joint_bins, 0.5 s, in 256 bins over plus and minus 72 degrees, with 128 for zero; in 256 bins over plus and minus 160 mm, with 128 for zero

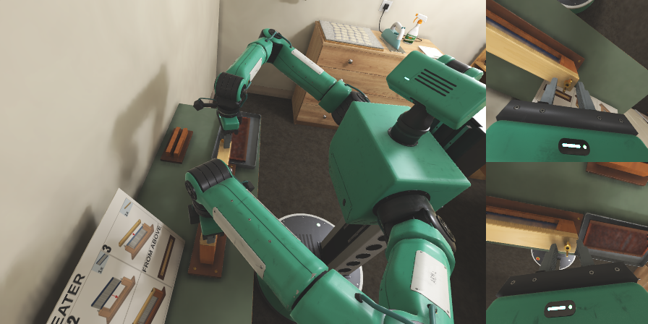R joints 110 36 -96 107 -74 91 55, 538 -131 198, 0 0 -100, 25 -97 0, 39. L joints -56 140 62 102 -65 82 -112, 570 209 199, -2 0 -100, -25 97 1, 39. Torso joints 527. Base. Camera 562 495 786, -11 -66 -74, -99 2 12

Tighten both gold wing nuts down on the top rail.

127 128 128 123 127 129 117 91 130 125 128 133 127 128 137 90 126 128 128 128
